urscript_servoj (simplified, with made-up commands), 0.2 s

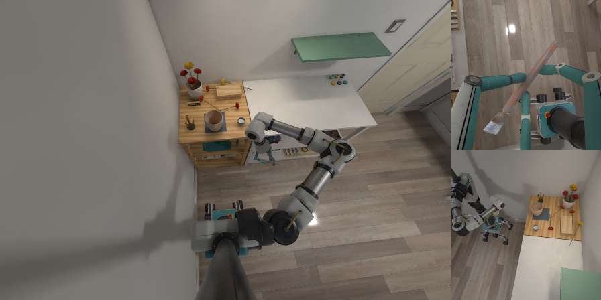R joints 101 54 -100 113 -88 116 90, 372 -306 989, -25 -44 -87, -85 52 -2, 30, tips 0 -5 198, 25 15 199, -26 14 200. Torso joints 351. Base. Camera 70 -13 1853, 42 -3 -91, -8 -100 0
servoj([1.7616, 0.9382, -1.7446, 1.9664, -1.5352, 2.0160, 1.5702])
rq_move(212)
set_thumb([0.000, -0.005, 0.198])
set_index([0.025, 0.015, 0.199])
set_middle([-0.026, 0.014, 0.200])
set_torso([0.351])
set_base([0.000, 0.000, 0.0000])

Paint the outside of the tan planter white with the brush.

rq_move(215)
set_thumb([0.000, 0.012, 0.191])
set_index([0.023, 0.001, 0.197])
set_middle([-0.025, 0.001, 0.198])
